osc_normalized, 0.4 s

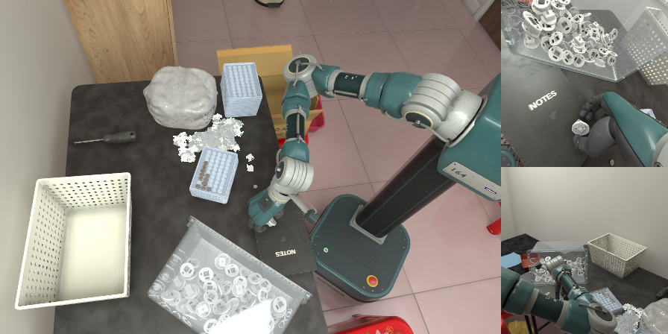R 364 -336 34, -27 14 -95, 86 -41 -30, 35, tips 15 23 124, 23 72 124, 6 73 125, -10 41 65, -21 39 59. Camera 731 -259 949, -45 -21 -87, -56 82 10

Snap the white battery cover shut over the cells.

[-0.005, 0.007, 0.003, -0.094, -0.176, 0.003, 0.16, 0.000, 0.000, 0.000, 0.007, 0.004, 0.006, -0.006, -0.012, 0.008, 0.000, 0.000, 0.000, 0.000, 0.000, 0.000]
